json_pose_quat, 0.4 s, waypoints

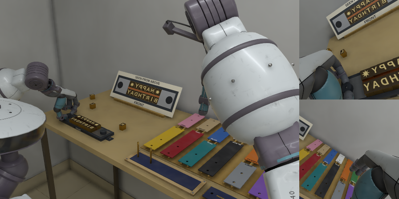R 650 -320 287, 0 0 -100, 100 0 0, 119, tips 21 -14 152, 30 130 154, 6 130 155. L 660 378 11, 1 1 -100, -97 -24 -2, 7, tips 25 -38 132, 26 -78 134, 9 -54 83. Base. Camera 25 -616 562, 71 59 -38, 64 -77 1
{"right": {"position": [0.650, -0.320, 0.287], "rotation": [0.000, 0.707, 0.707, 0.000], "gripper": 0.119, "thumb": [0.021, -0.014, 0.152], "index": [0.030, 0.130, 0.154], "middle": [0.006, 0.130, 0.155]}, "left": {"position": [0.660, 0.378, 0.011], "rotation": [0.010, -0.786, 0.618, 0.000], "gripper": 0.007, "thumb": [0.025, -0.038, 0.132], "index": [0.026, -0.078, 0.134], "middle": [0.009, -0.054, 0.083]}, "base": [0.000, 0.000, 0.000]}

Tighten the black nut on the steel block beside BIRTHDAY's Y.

{"right": {"position": [0.651, -0.320, 0.287]}, "left": {"position": [0.663, 0.384, 0.009], "rotation": [0.007, -0.705, 0.710, -0.001], "gripper": 0.000, "thumb": [0.026, -0.054, 0.126], "index": [0.029, -0.062, 0.127], "middle": [0.009, -0.055, 0.079]}}
